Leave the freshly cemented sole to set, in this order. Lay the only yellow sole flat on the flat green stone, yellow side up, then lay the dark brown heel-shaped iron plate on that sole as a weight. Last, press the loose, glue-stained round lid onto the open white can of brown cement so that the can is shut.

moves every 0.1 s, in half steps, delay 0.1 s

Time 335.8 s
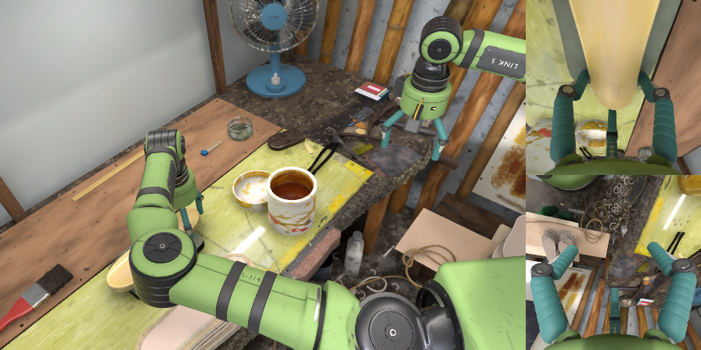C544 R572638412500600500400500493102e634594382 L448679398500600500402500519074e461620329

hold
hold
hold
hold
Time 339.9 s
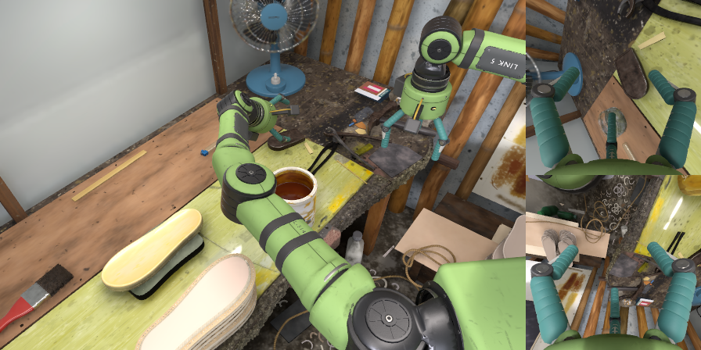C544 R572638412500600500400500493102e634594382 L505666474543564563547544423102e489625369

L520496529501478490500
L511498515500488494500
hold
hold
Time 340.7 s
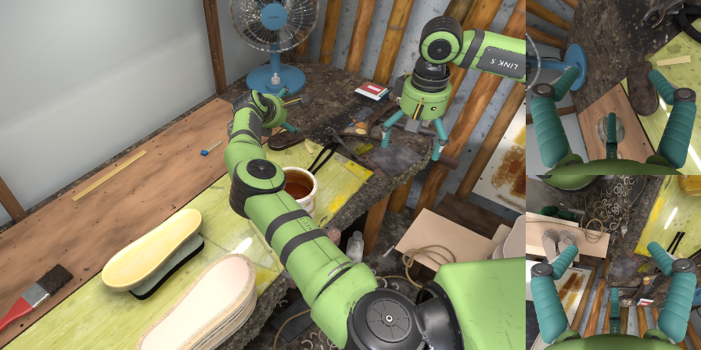C544 R572638412500600500400500493102e634594382 L509666480537562569562539432102e492625371

L501562501
L500564500
L500558500
L499542501
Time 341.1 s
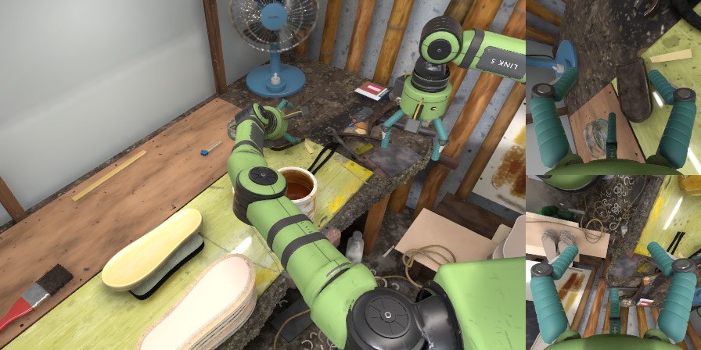C544 R572638412500600500400500493102e634594382 L509676480537562570562539432102e493631371

L501528501
L500514500
hold
hold
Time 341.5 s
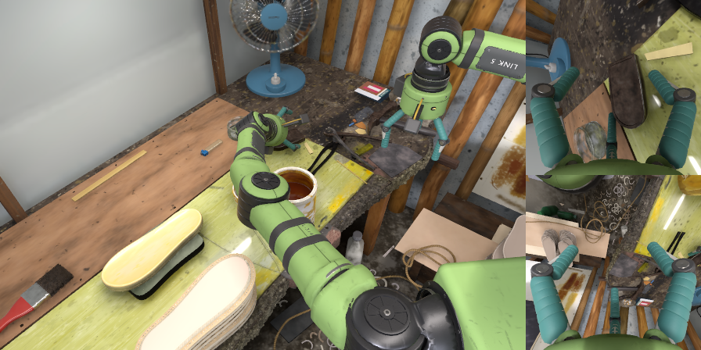C544 R572638412500600500400500493102e634594382 L509681481537561570562539432102e495634372

hold
L500500500500500500460
L500500500500500500460
L500500500500500500460
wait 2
L500502500500500500460
L501502501500500500466
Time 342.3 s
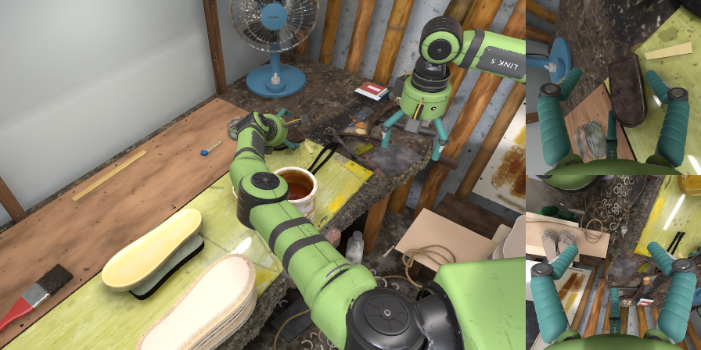C544 R572638412500600500400500493102e634594382 L509681480537561570562539432089e494634372

hold
hold
hold
L501502501501490501500
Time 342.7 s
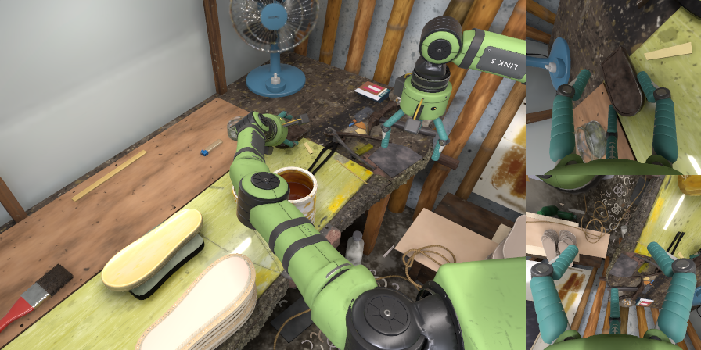C544 R572638412500600500400500493102e634594382 L509681480537562570562539432076e494634372

L501502501501478501500e478470488
L501502499500470500500
L500502497500470500518
L500502497500480500500
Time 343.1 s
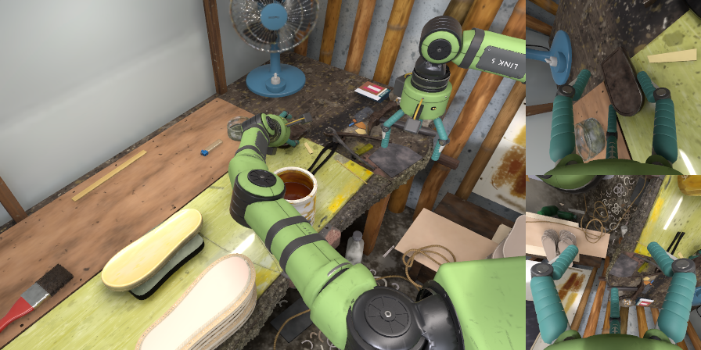C544 R572638412500600500400500493102e634594382 L509681481529561573569540439075e492630370

hold
hold
L501500499500502500500
L501500501500512500500
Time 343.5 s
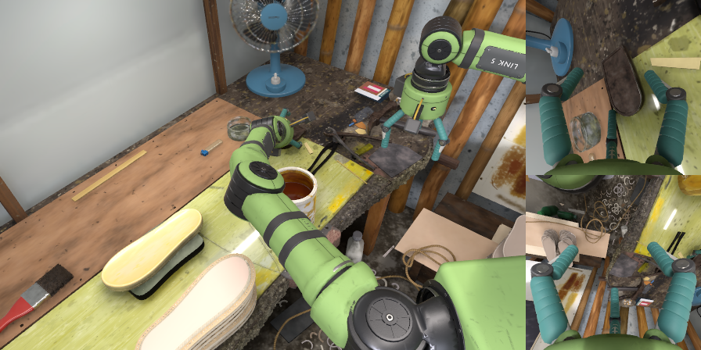C544 R572638412500600500400500493102e634594382 L509681480523561576574540446093e491626370

L500500503500522500500
L496500504500532500500
L496498504500538500500
L497498503500538500500
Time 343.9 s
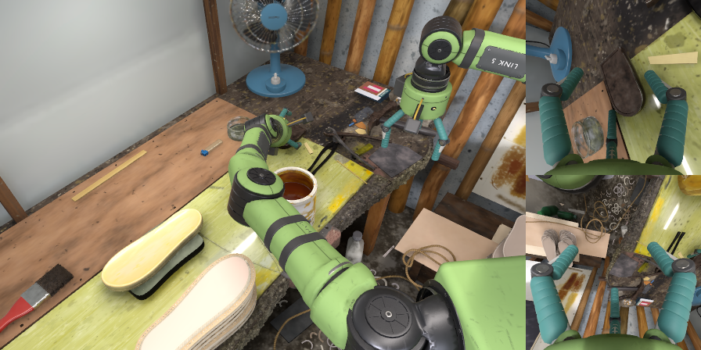C544 R572638412500600500400500493102e634594382 L509681481530562573568540438094e492631371

L501500499500530500500
L504502496
L501502496
hold
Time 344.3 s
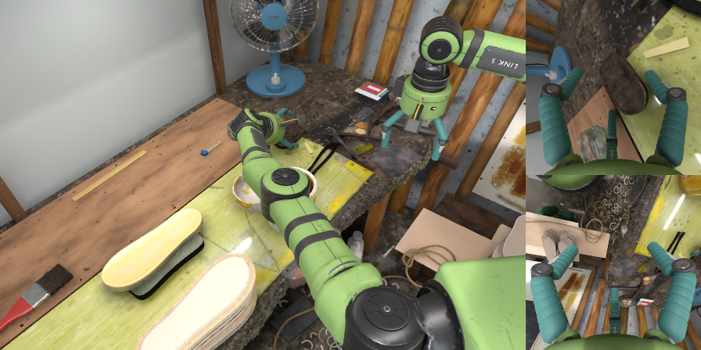C544 R572638412500600500400500493102e634594382 L509681481543562566555540427094e506637377

hold
hold
L499500501500500500461
hold
hold
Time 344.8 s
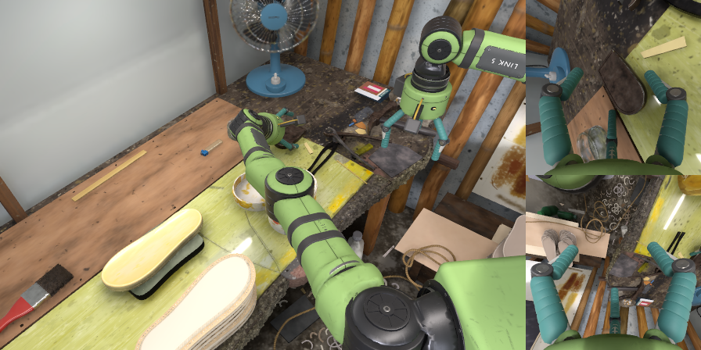C544 R572638412500600500400500493102e634594382 L509681480544562566555540426093e507637377

L500500500
hold
hold
L496500499500498500500e470498491
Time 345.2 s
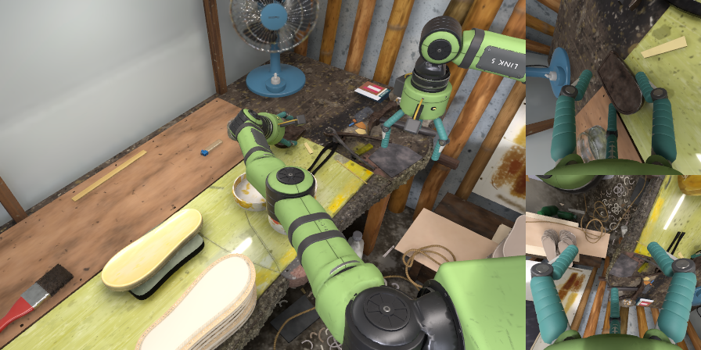C544 R572638412500600500400500493102e634594382 L509681480544562566555540426071e507637377

L494500492500496500500e428490472
L493500480500492500500
L491500468500490500500
L493500461500488500500
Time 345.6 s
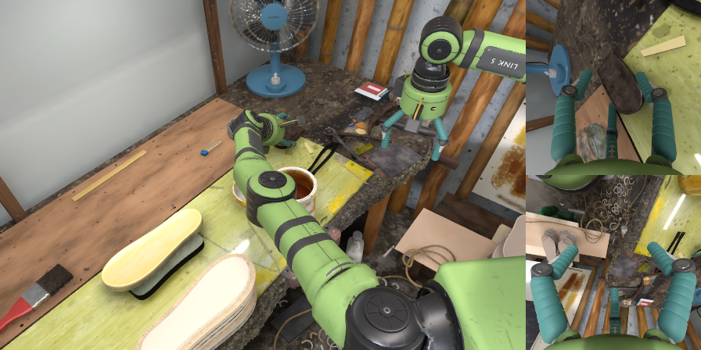C544 R572638412500600500400500493102e634594382 L508681479541562567557540428071e498636374

L494500462500488500500
L494500471
L498500482500496500500
L500500492500498500517
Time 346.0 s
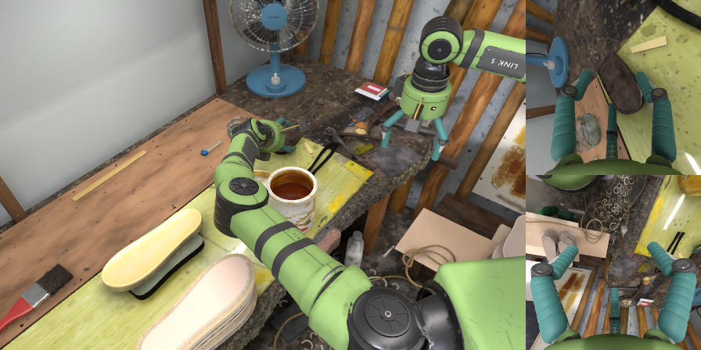C544 R572638412500600500400500493102e634594382 L507681473537561570562540432071e485631366

L500500497
hold
L500500500
L502500504
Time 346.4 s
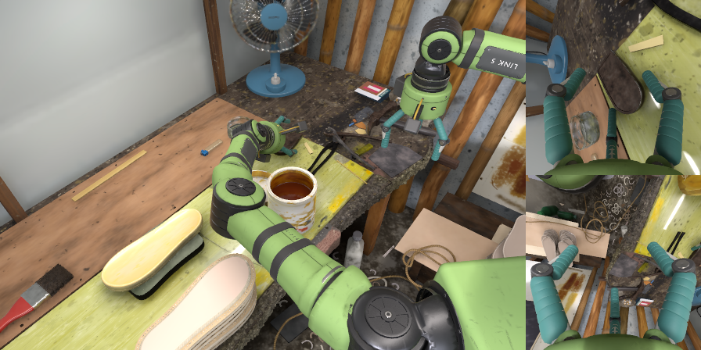C544 R572638412500600500400500493102e634594382 L507681473536561570562540433088e484630365

L506500511
L511500518
L512500522
L511500521
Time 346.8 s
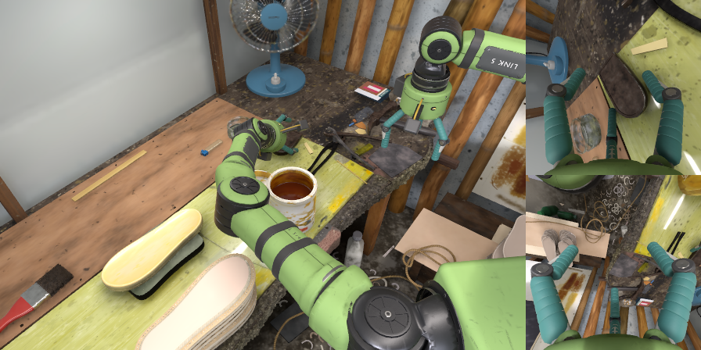C544 R572638412500600500400500493102e634594382 L508681475537562570562540432088e485631366

hold
L505502507
L500500503
hold
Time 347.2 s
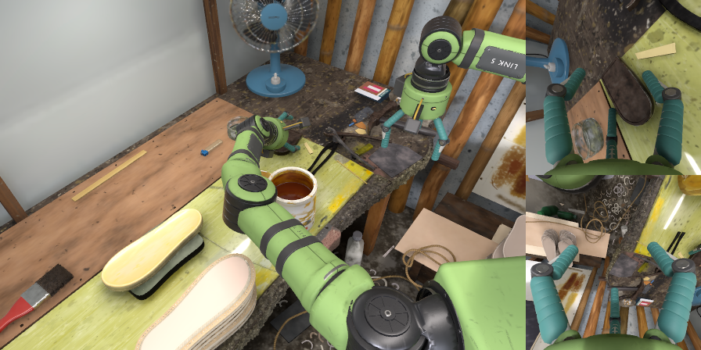C544 R572638412500600500400500493102e634594382 L509681477537562570562540432088e489632368

hold
L503500503500506500500
L503502506500510500500
L505504507500514500500
L506504505500514500500
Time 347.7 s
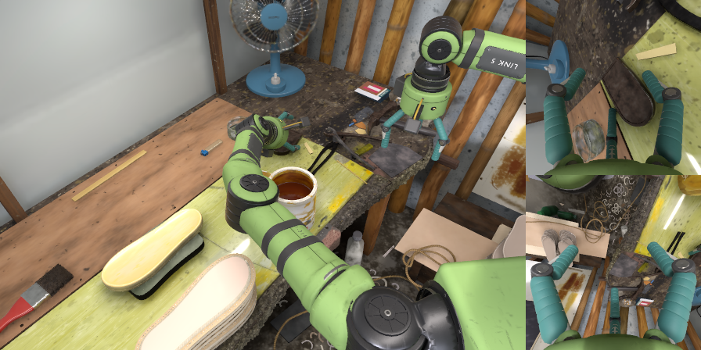C544 R572638412500600500400500493102e634594382 L509681477538561569560540431088e490633369

hold
L503502503500506500500
hold
hold
